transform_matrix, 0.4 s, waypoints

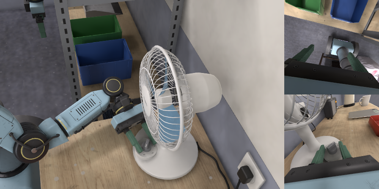R 522 -364 52, 30 -90 -32, -95 -33 2, 45. L 264 239 104, 0 0 -100, 0 -100 0, 110. Camera 332 -817 837, 22 62 -75, 96 -28 6
right matrix: 0.125 -0.945 0.301 0.522 -0.293 -0.326 -0.899 -0.364 0.948 0.025 -0.317 0.052; gripper: 0.045
left matrix: 1.000 0.000 -0.001 0.264 0.000 -1.000 0.000 0.239 -0.001 0.000 -1.000 0.104; gripper: 0.110

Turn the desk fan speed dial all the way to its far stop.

right matrix: 0.118 -0.946 0.301 0.519 -0.298 -0.323 -0.898 -0.346 0.947 0.017 -0.321 0.061
